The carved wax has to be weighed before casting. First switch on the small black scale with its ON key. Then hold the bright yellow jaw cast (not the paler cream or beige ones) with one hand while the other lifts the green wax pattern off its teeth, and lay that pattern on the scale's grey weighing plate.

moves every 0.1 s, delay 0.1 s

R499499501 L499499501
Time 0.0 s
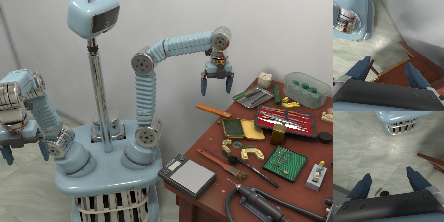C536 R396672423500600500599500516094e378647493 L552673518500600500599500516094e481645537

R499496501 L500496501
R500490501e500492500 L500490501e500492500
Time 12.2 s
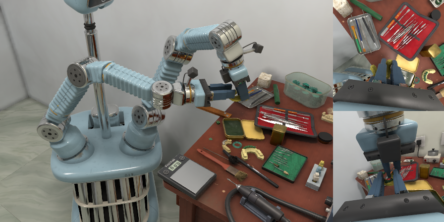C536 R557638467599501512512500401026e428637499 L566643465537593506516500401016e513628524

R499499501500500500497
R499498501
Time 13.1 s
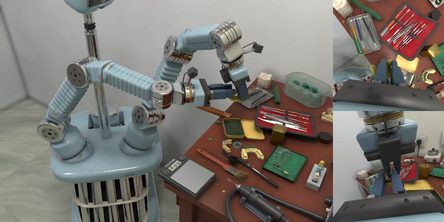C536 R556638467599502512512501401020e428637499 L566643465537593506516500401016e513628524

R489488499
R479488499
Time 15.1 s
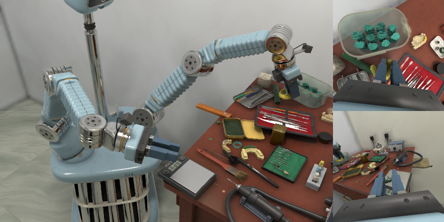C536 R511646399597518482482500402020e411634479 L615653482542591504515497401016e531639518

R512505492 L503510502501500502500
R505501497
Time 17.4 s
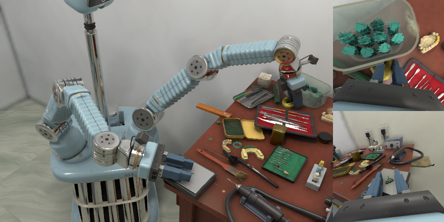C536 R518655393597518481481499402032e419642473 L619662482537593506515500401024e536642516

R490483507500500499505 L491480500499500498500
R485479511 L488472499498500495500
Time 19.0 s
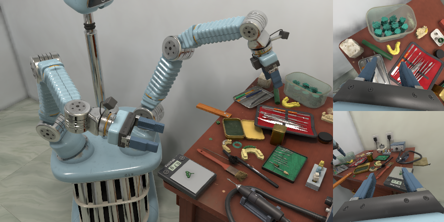C536 R498640410597518481481500402070e399627489 L597643488546589502515494401060e513628529

hold
hold
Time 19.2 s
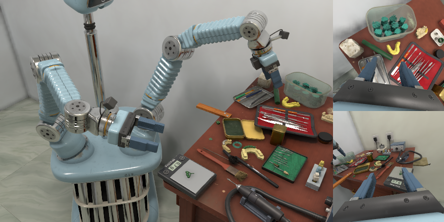C536 R498640410597518481481499402070e399627489 L597643488546589502515494401060e513628529

hold
hold
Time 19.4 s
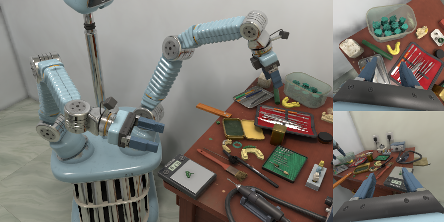C536 R498640410597518481481499402070e399627489 L597643488546589502515494401060e513628529

done
